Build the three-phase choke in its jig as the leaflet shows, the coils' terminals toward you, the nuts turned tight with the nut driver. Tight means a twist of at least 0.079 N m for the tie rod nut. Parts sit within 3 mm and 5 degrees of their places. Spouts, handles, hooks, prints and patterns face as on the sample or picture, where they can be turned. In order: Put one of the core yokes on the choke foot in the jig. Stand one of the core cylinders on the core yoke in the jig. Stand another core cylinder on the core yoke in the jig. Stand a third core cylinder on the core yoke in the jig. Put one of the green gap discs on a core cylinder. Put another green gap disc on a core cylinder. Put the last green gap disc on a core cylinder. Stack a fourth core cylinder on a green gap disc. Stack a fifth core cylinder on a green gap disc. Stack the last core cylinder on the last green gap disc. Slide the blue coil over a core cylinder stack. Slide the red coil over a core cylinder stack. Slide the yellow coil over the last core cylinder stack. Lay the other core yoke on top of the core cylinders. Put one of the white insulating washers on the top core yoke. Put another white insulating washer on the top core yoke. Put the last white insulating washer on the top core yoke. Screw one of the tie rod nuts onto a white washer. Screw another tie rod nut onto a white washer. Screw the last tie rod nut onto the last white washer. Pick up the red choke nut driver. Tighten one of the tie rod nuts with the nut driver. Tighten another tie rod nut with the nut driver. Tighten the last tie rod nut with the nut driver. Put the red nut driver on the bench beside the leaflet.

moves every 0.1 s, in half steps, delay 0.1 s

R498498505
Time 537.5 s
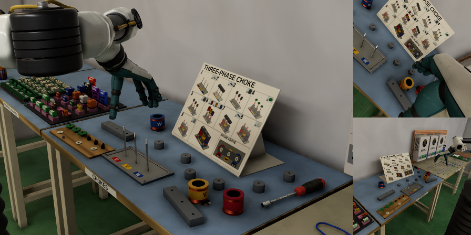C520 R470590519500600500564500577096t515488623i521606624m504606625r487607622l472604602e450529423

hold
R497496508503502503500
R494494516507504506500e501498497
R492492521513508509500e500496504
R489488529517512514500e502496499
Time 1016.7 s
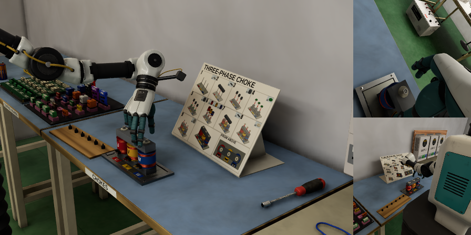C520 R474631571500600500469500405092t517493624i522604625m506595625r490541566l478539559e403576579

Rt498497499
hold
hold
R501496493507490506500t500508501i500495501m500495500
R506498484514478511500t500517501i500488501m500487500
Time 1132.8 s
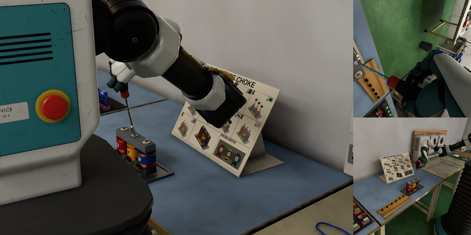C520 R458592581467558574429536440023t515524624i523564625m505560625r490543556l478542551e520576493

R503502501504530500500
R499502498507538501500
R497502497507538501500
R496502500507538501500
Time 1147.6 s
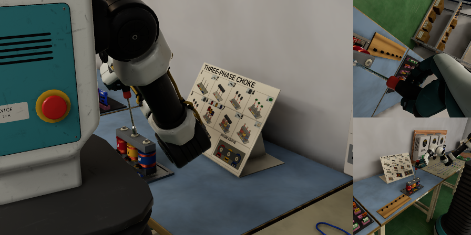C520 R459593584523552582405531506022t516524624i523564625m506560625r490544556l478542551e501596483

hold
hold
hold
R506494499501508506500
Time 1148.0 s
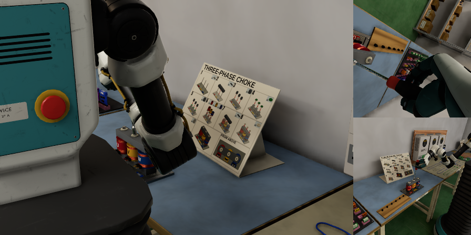C520 R459593584529550582406531514022t516524624i523564625m506560625r490544556l478542551e493599481

R512494501499518512500
R515494504499522516500
R515494504500522515500
R517494503500522515500
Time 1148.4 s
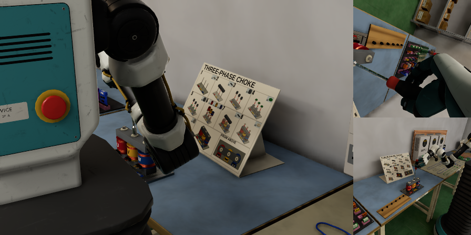C520 R462593584534554577406523525022t515524624i523564625m506560625r490544556l478542551e494598481

R514496502498522514500
R509496500498514510500
hold
hold
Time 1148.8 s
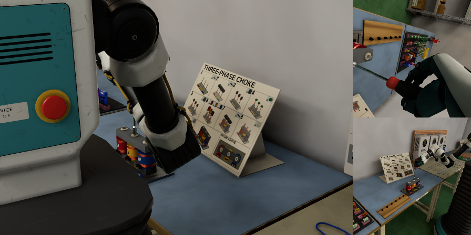C520 R465592585538558572408516536022t515524624i523564625m506560625r490544556l478542551e496598481

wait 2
R496498500502514499500
R496498500502528499500
R494498501500534500500
R495496502500534500500
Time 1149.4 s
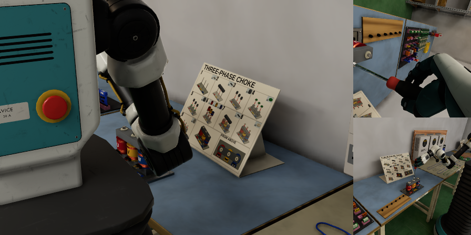C520 R465593585545557569412515545022t515524624i523564625m506560625r490544556l478542551e489600481

R497496503499534498500
R496496502499534498500
R496496502500534500500
R496496502502532499500
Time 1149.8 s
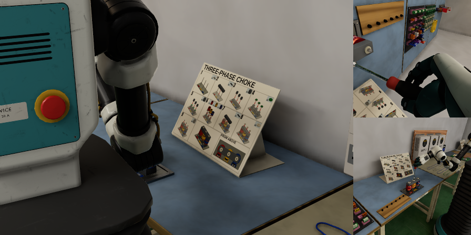C520 R465593585560558555426516565022t515524624i523564625m506560625r490544556l478542551e474600482

R498496501502532499500
R498496501500534500500
R498496501500534500500m500490496
R496496502502532499500
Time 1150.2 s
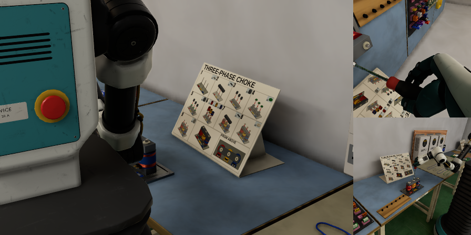C520 R465593586573558537446516582022t515524624i523564625m506560625r490544556l478542551e462597485

R497496499502520499500
hold
hold
R499496498500500500500
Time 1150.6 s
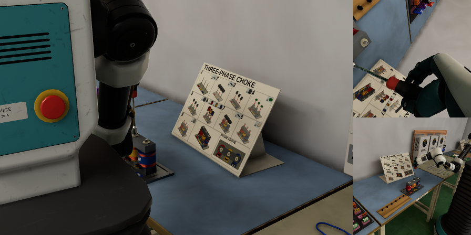C520 R465593586577557528456516588022t515524624i523564625m506561625r490544556l478542551e460596486

R499496498
R499496498500502500500
R499496498500514500500
R497496499500526500500
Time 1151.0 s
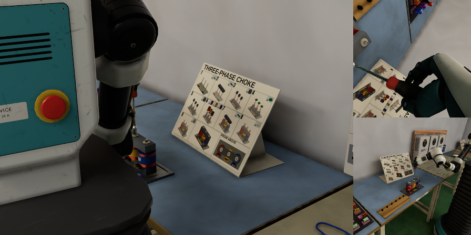C520 R465593586577557528456516589022t515524624i523564625m506561625r490544556l478542551e459596487

R498496501502532499500
R498494501502534499500
R500494500502534499500
R500496500500534500500
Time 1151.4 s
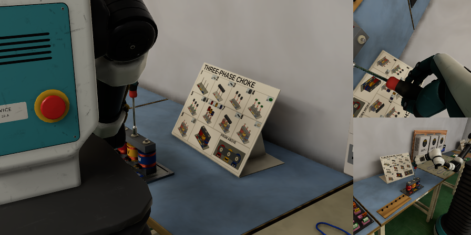C520 R465593586582557508479516597023t515524624i523564625m506561625r490544556l478542551e454591492

R500496500500534500500
R500494500502532499500
R500494500502532499500
R502494499502534499500
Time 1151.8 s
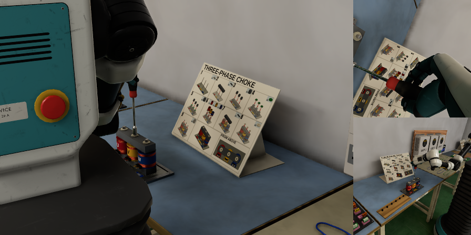C520 R466593586582557491500515599023t515524624i523564625m506561625r490544556l478542551e451586497

R502496499500534500500
R502496499500532500500
R499496498500520500500
hold
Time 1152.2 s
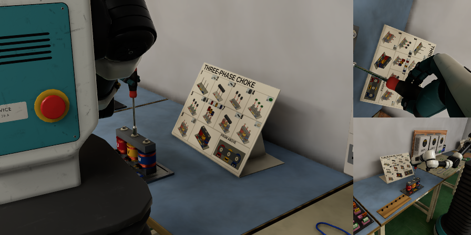C520 R466593585577557472523515596023t515524624i523564625m506561625r490544556l478542551e448578503

hold
R501496497502512499500
R502496499502526499500
R503496501500532500500
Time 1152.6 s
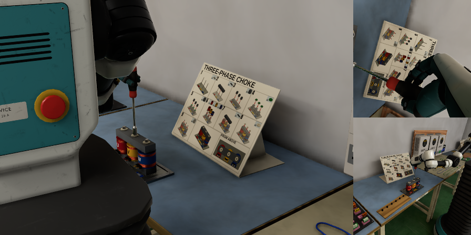C520 R466593585576557468529515594023t514524624i523564625m506561625r490544556l478542551e448575505

R502496499500530500500
R501496497500518500500
hold
hold
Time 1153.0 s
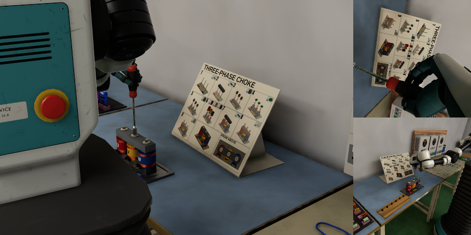C520 R466593585568557454547515587023t514524624i523563625m506561625r490544556l478542551e446565511

hold
hold
R498492496500494500500
R496490495501488497500t505525492i498485495
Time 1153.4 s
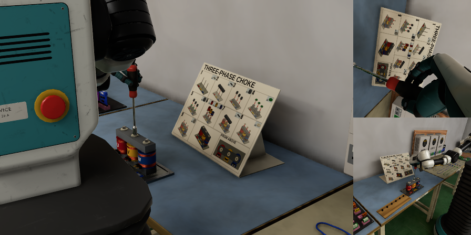C520 R466593585568557454546515587023t514524624i523563625m506561625r490544556l478542551e446566511

R496488495501486497500
R496488495502484499500
R498488495502482499500
R498492495500480500500
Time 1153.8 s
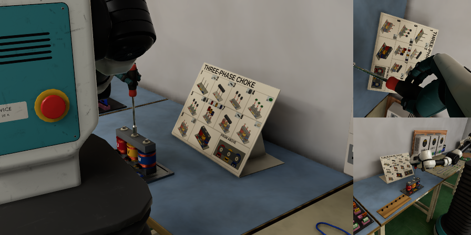C520 R466592586573557461538514591023t515525624i524564625m506561625r490544556l478542551e447570508

R498494495500478500500
R498496495500476500500
R498496495499476498500
R498496495500478500500
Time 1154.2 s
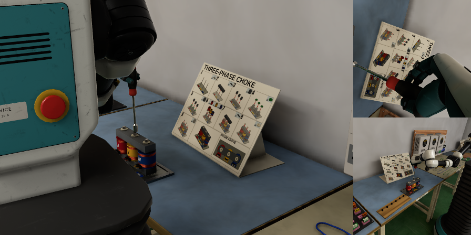C520 R466591585579557475521514597023t516525624i524564625m506560625r490544556l478542551e448579502

R498496495500478500500
R498496495502478499500
R498496495502486499500
hold
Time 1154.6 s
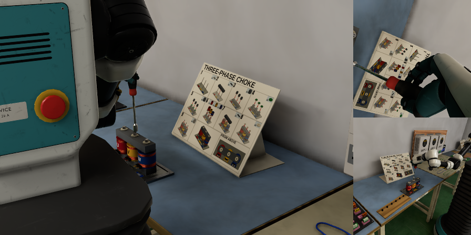C520 R466591585582556488506513599023t516525624i524564625m506560625r490544556l478542551e450584498

hold
hold
R496494495498486501500
R494492492496472500500
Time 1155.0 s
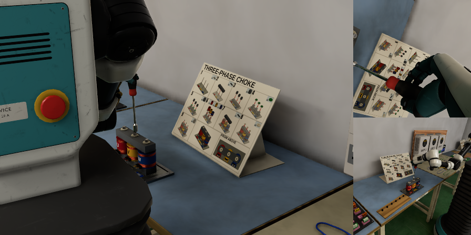C520 R466591585582556488505513599023t516525624i524564625m506560625r490544556l478542551e450584498

R493492490496466500500
R493494490497464499500
R492496493498462496500
R494496492498460496500
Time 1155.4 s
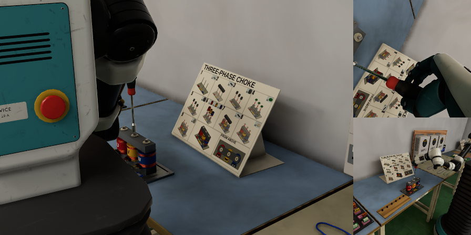C520 R464590585583556506483516597023t516525624i524564625m506560625r490544556l478542551e452590492

R494496492498460496500
R496496491501462497500
R496498491501462497500
R496498491498462496500
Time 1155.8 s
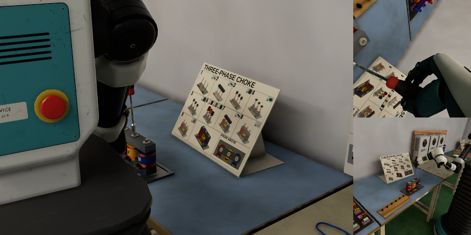C520 R463590585579554529456517588023t516525624i524564625m506560625r490544556l478542551e456596486

R495496494498462496500
R495496494498460496500
R496498491498460496500
R498496490498460496500
